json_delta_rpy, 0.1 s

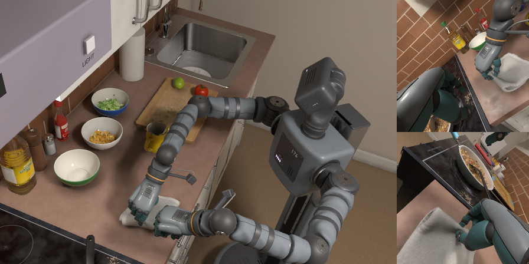R 602 -27 42, 16 -3 -99, 70 71 9, 0, tips 15 38 123, 17 58 125, 7 45 63, -10 43 56, -22 42 51. L 584 113 173, 13 -16 -98, -63 75 -21, 17, tips 15 -24 124, 15 -70 125, 6 -43 74, -10 -40 66, -21 -39 60. Camera 868 664 1116, -38 -63 -68, -90 41 12

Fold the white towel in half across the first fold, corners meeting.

{"right": {"position": {"x": 1.9, "y": 2.2, "z": -3.6}}}
